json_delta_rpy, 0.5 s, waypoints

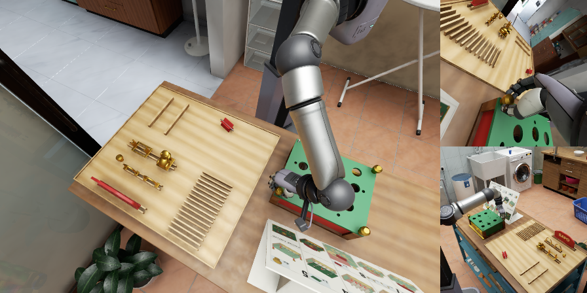R 375 -494 117, 0 0 -100, -98 -17 0, 19, tips 11 21 105, 20 52 105, 5 53 105, -8 34 48. Base. Camera 466 -730 748, -43 23 -88, 51 86 -3

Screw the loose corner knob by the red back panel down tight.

{"arm": {"position": {"x": 0.5, "y": 2.7, "z": -1.4}, "rotation": {"roll": 0.3, "pitch": 0.3, "yaw": -69.3}, "grip": 0.04, "thumb": {"thumb_x": 4.0, "thumb_y": 15.0, "thumb_z": -3.0}, "index": {"index_x": -0.7, "index_y": -3.7, "index_z": -1.1}, "middle": {"middle_x": -0.2, "middle_y": -3.4, "middle_z": -1.3}, "ring": {"ring_x": -1.0, "ring_y": 1.2, "ring_z": -1.1}}, "base": {"forward": -0.1, "left": -0.2, "turn_left": 0.0}}
